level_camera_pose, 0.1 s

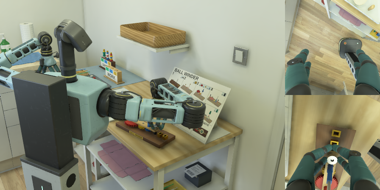R 80 744 1325, 1 100 1, -56 1 -83, 0, tips 18 -7 130, 19 6 130, -19 19 131, -19 -21 131. L -504 574 1545, 0 100 0, 88 0 -47, 112, tips 19 66 131, 19 -66 131, -19 -66 131, -19 66 131. Base. Camera 1620, 0 40 92, 100 0 0
R520686581501600501444501417000t500500500i500500500m500500500r500500500 L374643636500600500588500453112t500500500i500500500m500500500r500500500 B500500500

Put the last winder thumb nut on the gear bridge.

R520686581501600500440501420000t500501500i500496499m500496499r500505499
